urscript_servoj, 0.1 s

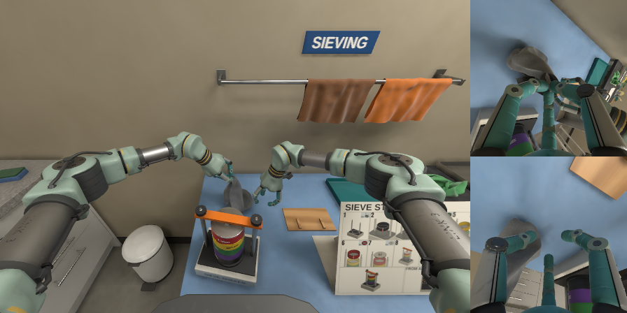R joints 86 25 -106 72 -100 75 27, 592 -119 895, 0 21 -98, -100 7 1, 47, tips 0 -31 147, 28 16 147, -27 16 147. L joints 84 25 -93 76 -97 57 -8, 640 24 977, 23 -54 -81, 71 -47 52, 3, tips 0 10 144, 8 -4 144, -8 -5 144. Torso joints 416. Base. Head 0 36. Camera 116 0 1467, 81 0 -59, 0 -100 0
servoj([1.5093, 0.4306, -1.8469, 1.2525, -1.7431, 1.3087, 0.4662]) # right
rq_move(170) # right
set_thumb([0.000, -0.031, 0.147]) # right
set_index([0.028, 0.016, 0.147]) # right
set_middle([-0.027, 0.016, 0.147]) # right
servoj([1.4686, 0.4444, -1.6198, 1.3236, -1.6924, 0.9981, -0.1466]) # left
rq_move(250) # left
set_thumb([0.000, 0.010, 0.144]) # left
set_index([0.008, -0.004, 0.144]) # left
set_middle([-0.008, -0.005, 0.144]) # left
set_torso([0.416])
set_base([0.000, 0.000, 0.0000])
set_head([0.0011, 0.6270])

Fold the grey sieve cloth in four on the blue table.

set_index([0.027, 0.016, 0.147]) # right
servoj([1.4505, 0.4305, -1.6261, 1.2759, -1.7067, 0.9609, -0.2562]) # left
rq_move(255) # left
set_thumb([0.000, 0.001, 0.139]) # left
set_index([-0.006, 0.003, 0.136]) # left
set_middle([0.005, 0.003, 0.135]) # left
set_base([0.000, 0.000, 0.0002])
set_head([0.0011, 0.6247])
